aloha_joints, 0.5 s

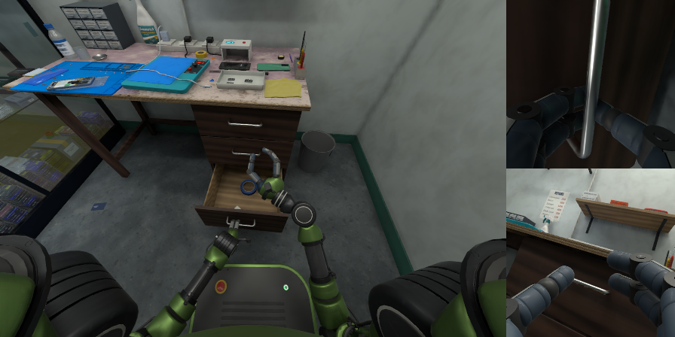R joints -15 -16 134 69 -45 -5, 499 -17 570, 82 33 48, 12 -91 41, 30, tips 0 -24 146, 12 23 147, -12 23 147. L joints -32 -24 112 -7 -74 28, 415 90 144, 82 -7 -57, -57 5 -82, 0, tips 0 4 143, 12 -3 144, -12 -2 145. Torso joints 107. Base. Head 1 52. Camera 107 1 995, 62 1 -79, 1 -100 0
[-0.556, -0.412, 1.947, -0.125, -1.296, 0.489, 0.00, 0.000, 0.004, 0.143, 0.012, -0.003, 0.144, -0.012, -0.002, 0.145, -0.267, -0.280, 2.332, 1.205, -0.782, -0.084, 0.24, 0.000, -0.024, 0.146, 0.012, 0.023, 0.147, -0.012, 0.023, 0.147, 0.107, 0.000, 0.000, 0.000, 0.011, 0.904]

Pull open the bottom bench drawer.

[-0.643, -0.503, 2.013, -0.147, -1.277, 0.580, 0.00, 0.000, -0.015, 0.132, 0.012, 0.009, 0.138, -0.012, 0.012, 0.137, -0.267, -0.280, 2.331, 1.206, -0.782, -0.085, 0.24, 0.000, -0.023, 0.146, 0.012, 0.023, 0.147, -0.012, 0.023, 0.146, 0.107, 0.000, 0.000, 0.000, 0.012, 0.904]
